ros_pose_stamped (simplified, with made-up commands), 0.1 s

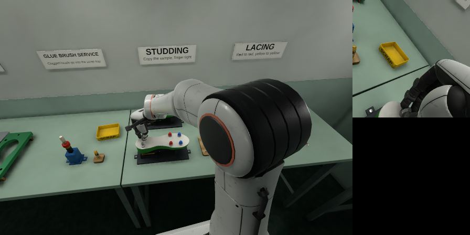R 597 179 147, 0 0 -100, 91 41 0, 3, tips 21 54 176, 34 78 178, 8 78 177, -14 60 80, -31 60 72. Base. Camera 23 138 761, 73 -17 -67, -22 -97 0
pose: {position: {x: 0.5965, y: 0.1793, z: 0.1474}, orientation: {x: -0.543, y: -0.839, z: 0.001, w: 0.002}}
gripper: {position: 0.0028}
thumb: {thumb_x: 0.0208, thumb_y: 0.0538, thumb_z: 0.1764}
index: {index_x: 0.0338, index_y: 0.0779, index_z: 0.1784}
middle: {middle_x: 0.0084, middle_y: 0.0780, middle_z: 0.1772}
ring: {ring_x: -0.0141, ring_y: 0.0601, ring_z: 0.0798}
little: {little_x: -0.0311, little_y: 0.0598, little_z: 0.0722}
base: {forward: 0.0000, left: 0.0000, turn_left: 0.000}

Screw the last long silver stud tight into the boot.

pose: {position: {x: 0.5971, y: 0.1797, z: 0.1478}, orientation: {x: -0.592, y: -0.806, z: 0.001, w: -0.002}}
gripper: {position: 0.0000}
thumb: {thumb_x: 0.0236, thumb_y: 0.0639, thumb_z: 0.1733}
index: {index_x: 0.0326, index_y: 0.0726, index_z: 0.1762}
middle: {middle_x: 0.0086, middle_y: 0.0744, middle_z: 0.1753}
ring: {ring_x: -0.0143, ring_y: 0.0605, ring_z: 0.0796}
little: {little_x: -0.0304, little_y: 0.0593, little_z: 0.0726}
base: {forward: -0.0001, left: -0.0001, turn_left: 0.000}
